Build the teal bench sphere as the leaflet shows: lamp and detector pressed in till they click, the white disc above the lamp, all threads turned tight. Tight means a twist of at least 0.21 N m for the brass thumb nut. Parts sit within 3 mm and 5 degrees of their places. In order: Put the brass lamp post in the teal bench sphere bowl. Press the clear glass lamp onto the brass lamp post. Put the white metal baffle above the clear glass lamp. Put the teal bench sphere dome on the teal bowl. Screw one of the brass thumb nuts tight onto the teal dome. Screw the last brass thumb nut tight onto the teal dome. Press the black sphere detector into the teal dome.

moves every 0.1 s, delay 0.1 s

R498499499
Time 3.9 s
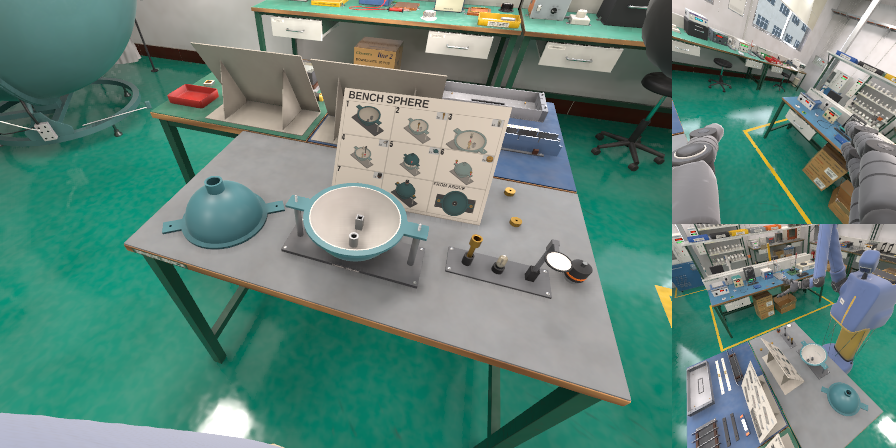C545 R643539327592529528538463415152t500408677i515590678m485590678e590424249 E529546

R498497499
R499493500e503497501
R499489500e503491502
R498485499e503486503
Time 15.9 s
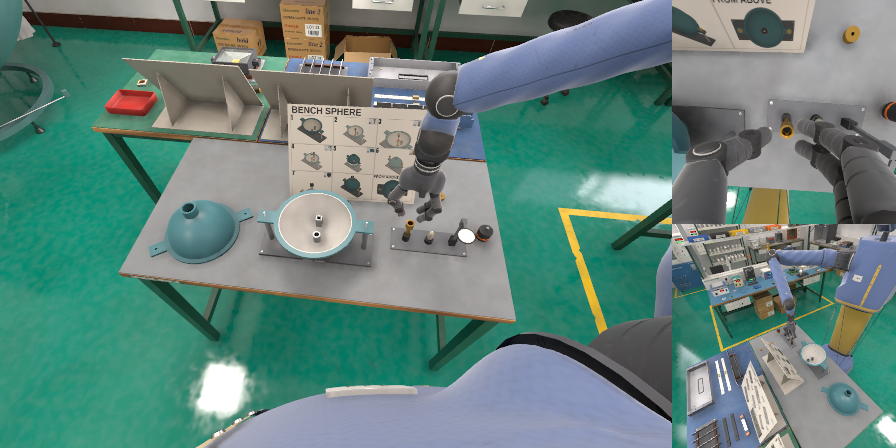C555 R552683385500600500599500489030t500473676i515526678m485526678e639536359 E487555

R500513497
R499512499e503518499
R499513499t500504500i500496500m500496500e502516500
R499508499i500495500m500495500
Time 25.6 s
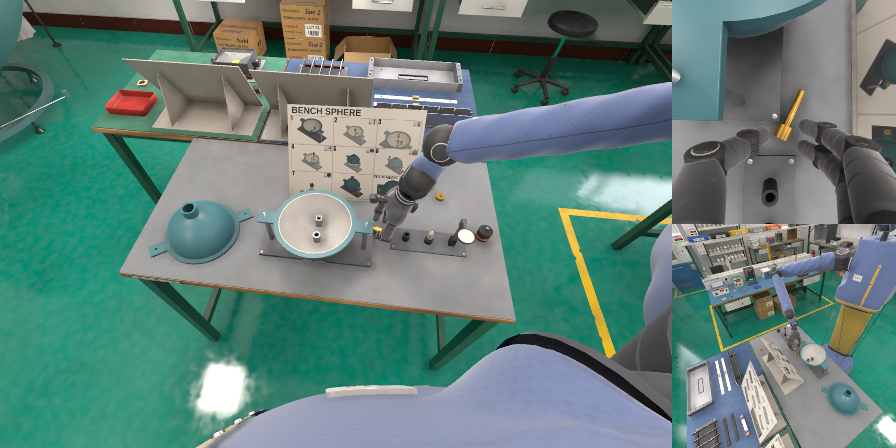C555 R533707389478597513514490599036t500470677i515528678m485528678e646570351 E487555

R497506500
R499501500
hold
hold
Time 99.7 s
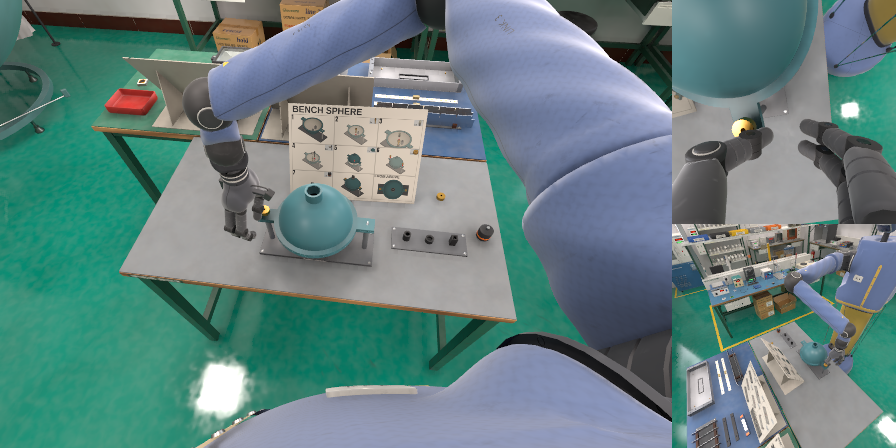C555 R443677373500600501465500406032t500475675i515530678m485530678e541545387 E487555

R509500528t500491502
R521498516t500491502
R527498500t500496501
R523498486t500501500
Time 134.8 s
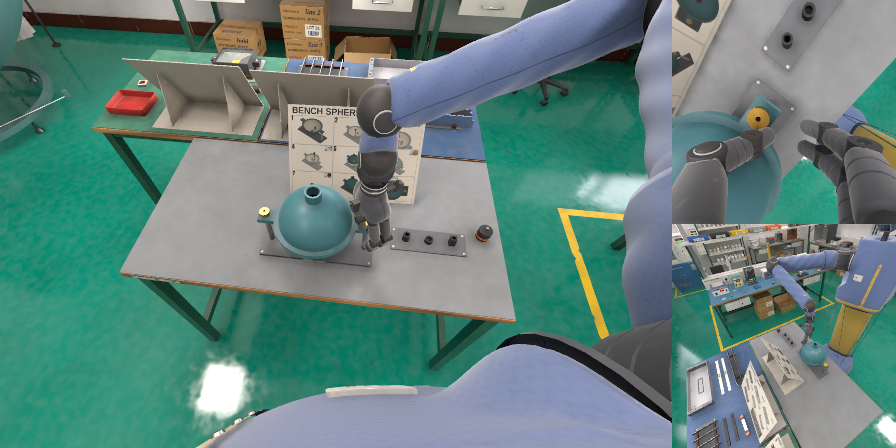C555 R519677367500600500546500411031t500475675i515530678m485529678e616542374 E487555

R518499521t500491502e520498490
R526498508t500499500e527497486
R525498496t500502499e526498486
R520498484t500504499
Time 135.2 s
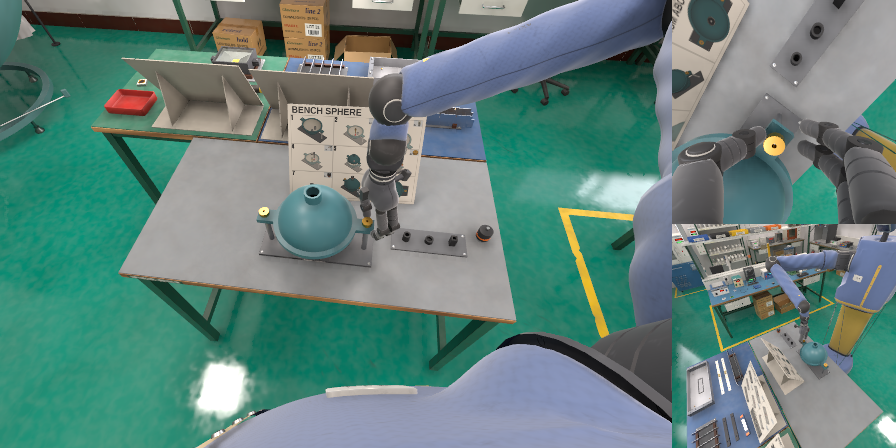C555 R526677373500600500546500411041t500465677i515530678m485529678e621541370 E487555

R512498477t500503500
R496499476
R482499481
R473499489
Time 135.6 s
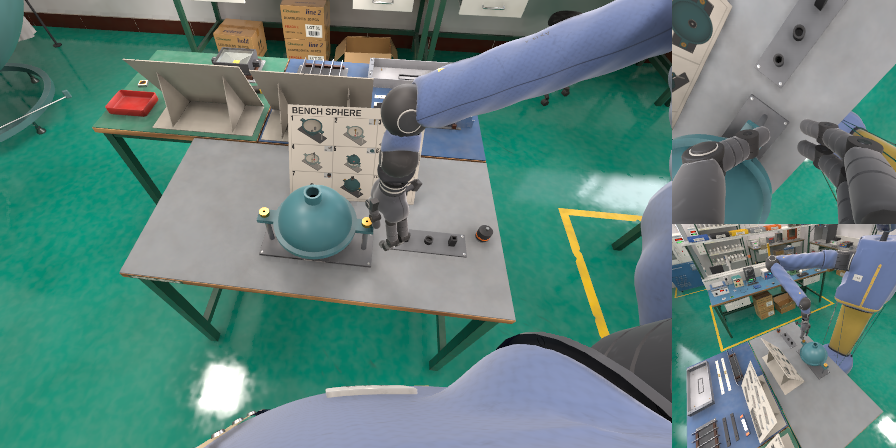C555 R529678365500600500545500411035t500472676i515530678m485529678e625542368 E487555

R470500500t500495501e475499514
R475500514
R484499525t500490502
R501499527t500488503
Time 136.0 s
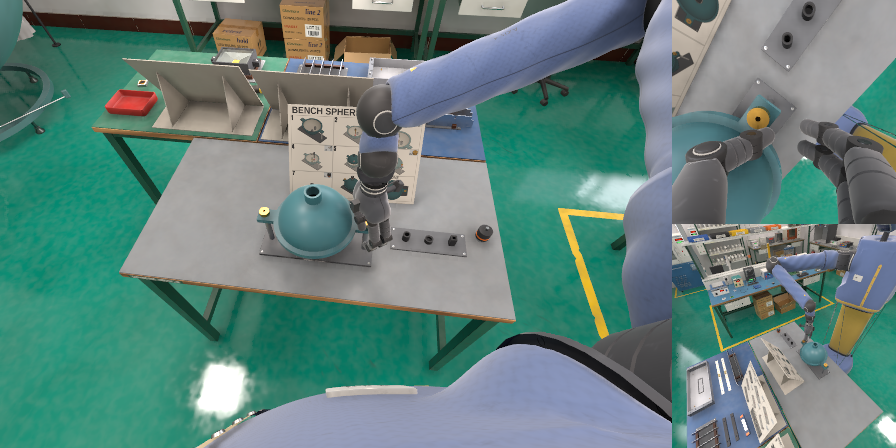C555 R519677366500600500546500411032t500475675i515530678m485529678e615541374 E487555

R518500521t500491502
R526499508t500499500
R525498496t500503499
R519498484e521500488
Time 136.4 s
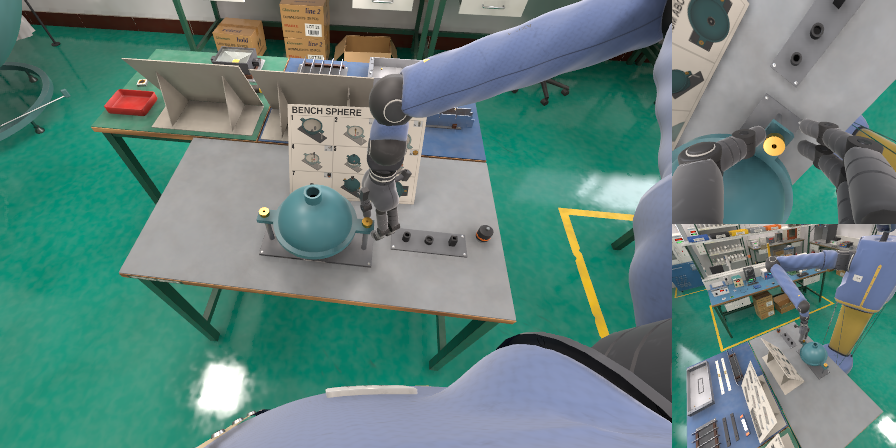C555 R526678373500600500546500411042t500465677i515530678m485529678e621541370 E487555

R512498477e515501491
R496498476t500502500e500503500
R483499480e487501508
R473499489
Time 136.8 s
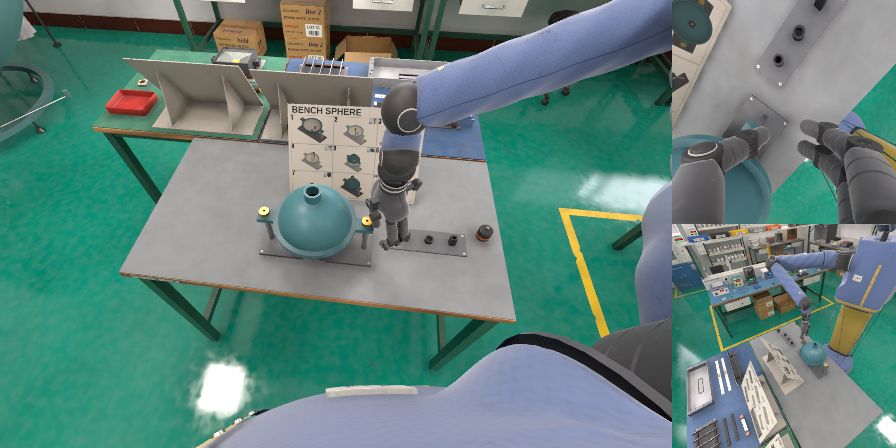C555 R529677365500600500545500411036t500471676i515530678m485529678e625541368 E487555

R470499501t500496501
R474499515t500493502
R483500524t500490502
R501500527t500488503
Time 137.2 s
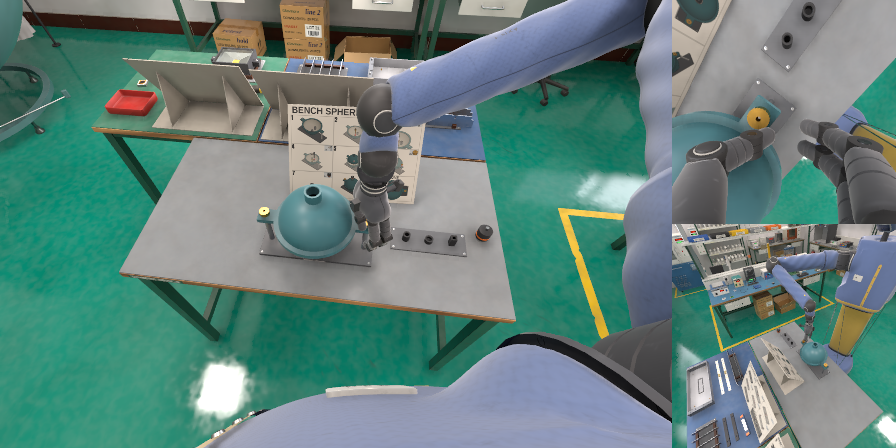C555 R519677367500600500546500411031t500476675i515530678m485529678e616541374 E487555

R518500521t500491502
R526498509t500498501
R525498496t500502500e526498486
R519498484t500504499e522497488
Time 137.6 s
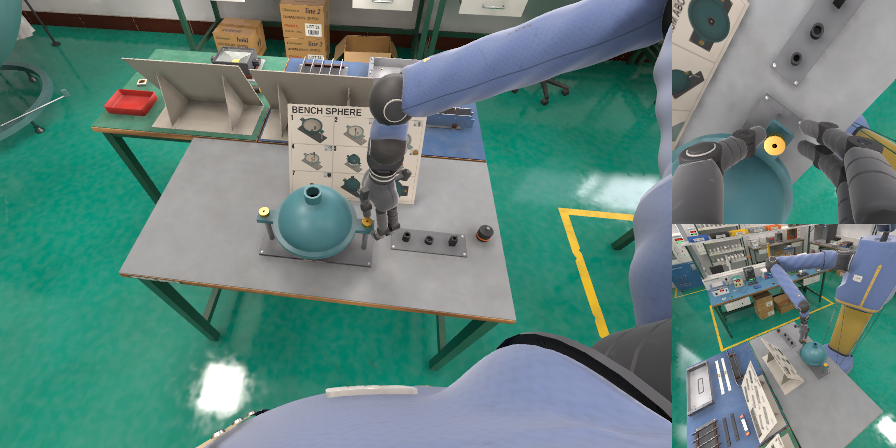C555 R526677373500600500546500411042t500465677i515530678m485529678e621541370 E487555

R512498477
R497499476
R483500480
R473499490
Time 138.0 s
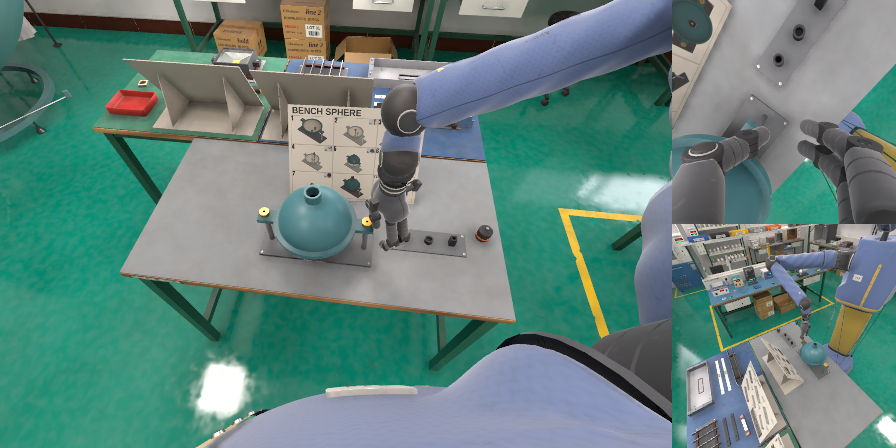C555 R529678365500600500546500411036t500471676i515530678m485529678e625542368 E487555

R470499501t500496501
R475499514t500493502
R483500524t500490503e488498506
R501500527t500487503e504496498
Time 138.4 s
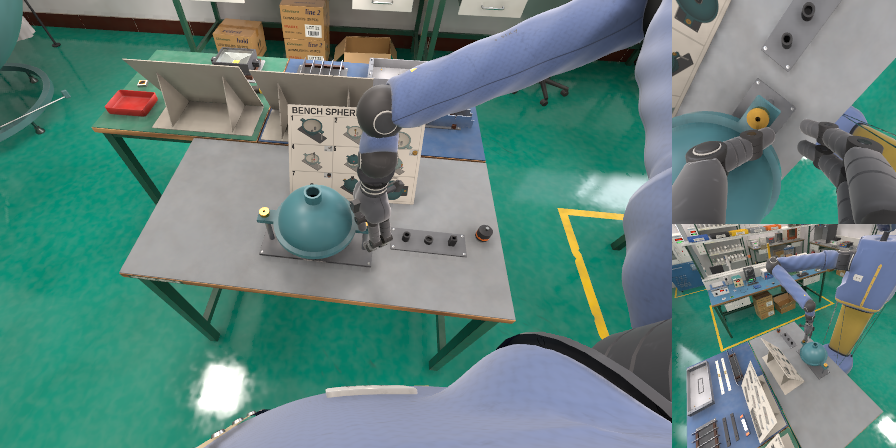C555 R519677366500600500546500411031t500476675i515530678m485529678e616542374 E487555

R516499521t500490502
R515498511t500499500
Rt500503499
Rt500504499
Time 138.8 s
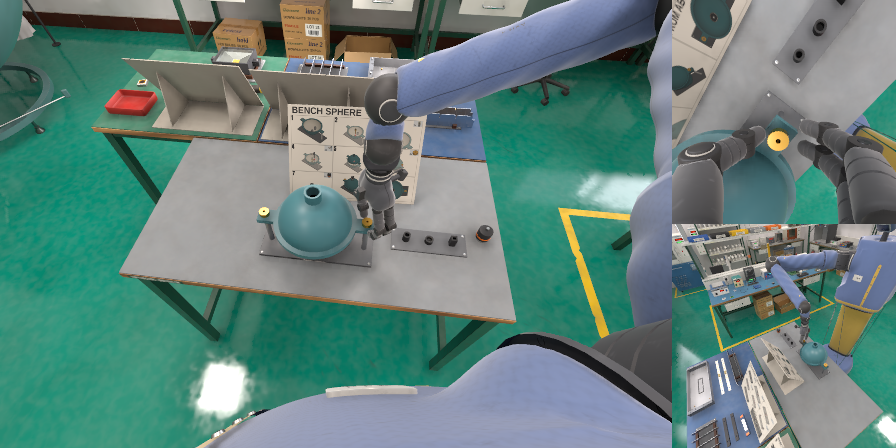C555 R522678374500600500546500411042t500465677i515530678m485529678e618541372 E487555

hold
hold
Rt500501500
R506499498
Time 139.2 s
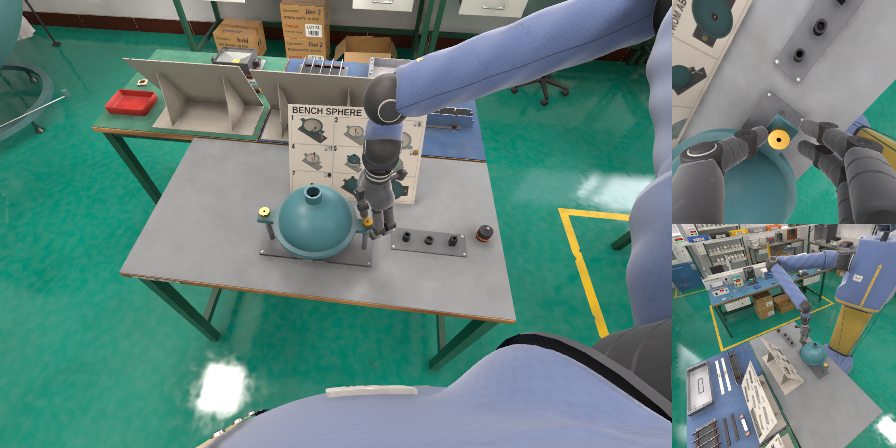C555 R522677374500600500546500411039t500468676i515530678m485529678e618541372 E487555

R516499495
R521498489
R519498479
R507499474t500502500
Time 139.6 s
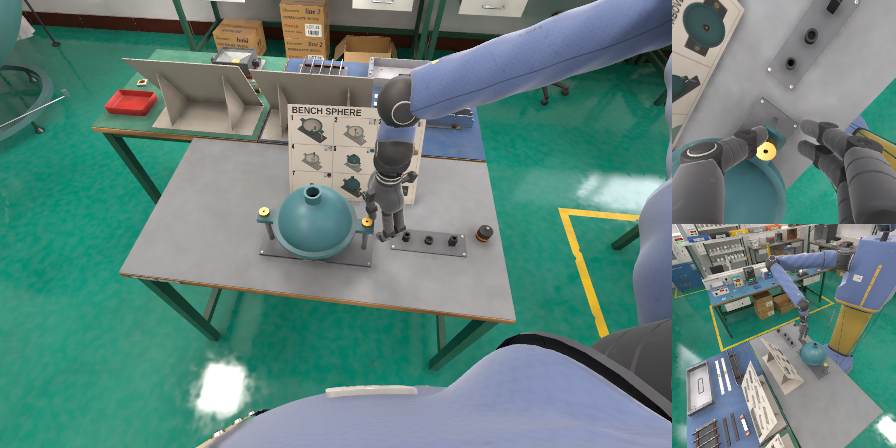C555 R529677371500600500546500411039t500468677i515530678m485529678e624541369 E487555

R489499476e492500505
R477499485
R471499496
R472499508t500495501
